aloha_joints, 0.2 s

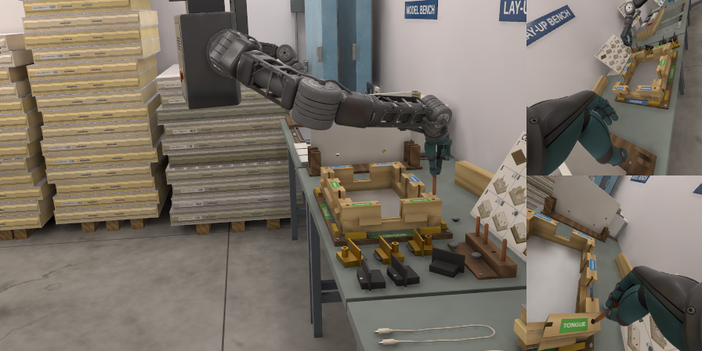R joints 49 63 -60 85 99 -47 -44, 581 -351 198, 6 2 -100, 64 77 6, 0, tips 16 38 124, 24 53 126, 7 53 125, -10 42 58. L joints 68 95 -79 125 101 -45 -28, 412 335 296, 0 0 -100, -64 77 0, 53, tips 15 -13 124, 23 -80 125, 6 -81 126, -10 -40 66. Torso joints 500. Base. Camera -177 -1660 657, 18 94 -30, 98 -21 -6
[1.180, 1.657, -1.382, 2.181, 1.770, -0.793, -0.480, 0.55, 0.015, -0.013, 0.124, 0.023, -0.080, 0.125, 0.006, -0.081, 0.126, -0.010, -0.040, 0.066, 0.851, 1.105, -1.052, 1.485, 1.730, -0.824, -0.771, 0.00, 0.016, 0.038, 0.124, 0.024, 0.053, 0.126, 0.007, 0.053, 0.125, -0.010, 0.042, 0.058, 0.500, 0.000, 0.000, 0.000]

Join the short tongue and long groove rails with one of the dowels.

[1.180, 1.657, -1.383, 2.181, 1.770, -0.793, -0.480, 0.55, 0.015, -0.012, 0.124, 0.023, -0.080, 0.125, 0.006, -0.080, 0.126, -0.010, -0.040, 0.066, 0.868, 1.072, -1.060, 1.438, 1.734, -0.877, -0.764, 0.00, 0.017, 0.044, 0.122, 0.023, 0.049, 0.124, 0.007, 0.052, 0.125, -0.010, 0.042, 0.058, 0.500, 0.000, 0.000, 0.000]
